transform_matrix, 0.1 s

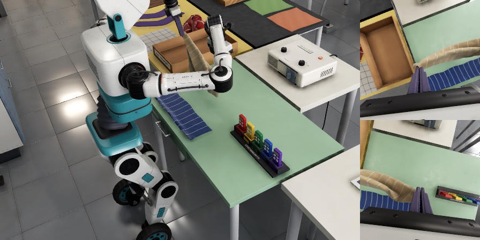R 501 -128 1000, 19 1 -98, 8 -100 0, 3. L 478 265 1027, 20 -5 -98, -21 -98 1, 2. Base. Camera -290 -1417 1999, 29 70 -65, 89 -45 -9
right matrix: 0.978 0.080 0.194 0.501 0.079 -0.997 0.013 -0.128 0.194 0.003 -0.981 1.000; gripper: 0.003
left matrix: 0.956 -0.213 0.204 0.478 -0.207 -0.977 -0.050 0.265 0.210 0.005 -0.978 1.027; gripper: 0.002
base: 0.000 0.000 0.000

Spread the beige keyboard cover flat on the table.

right matrix: 0.981 0.114 0.159 0.471 0.113 -0.994 0.016 -0.167 0.160 0.003 -0.987 1.015; gripper: 0.000
left matrix: 0.970 -0.175 0.169 0.461 -0.172 -0.985 -0.034 0.258 0.172 0.003 -0.985 1.027; gripper: 0.000
